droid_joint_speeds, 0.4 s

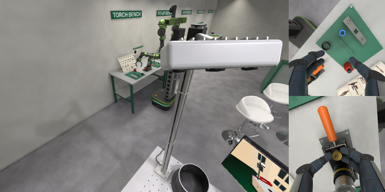R joints -43 5 74 -38 -60 -111, 440 35 870, -1 -1 -100, -98 21 1, 19, tips 0 -19 144, 12 16 146, -12 17 146. L joints 26 -12 109 -10 -59 -163, 411 403 975, 0 0 -100, 76 65 0, 62, tips 0 40 146, 12 -39 147, -12 -39 147. Torso joints 824. Base. Camera -1057 2017 1866, 51 -62 -59, -77 -64 1

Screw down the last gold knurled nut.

[0.20, -0.09, 0.11, 1.07, 0.51, -1.88, 0.84, 0.000, -0.016, 0.008, 0.000, -0.008, 0.003, 0.000, -0.007, 0.003, 0.00, 0.00, 0.00, 0.00, 0.00, 0.00, 0.51, 0.000, 0.000, 0.000, 0.000, 0.000, 0.000, 0.000, 0.000, 0.000, 0.000, 0.000, 0.000, 0.000]
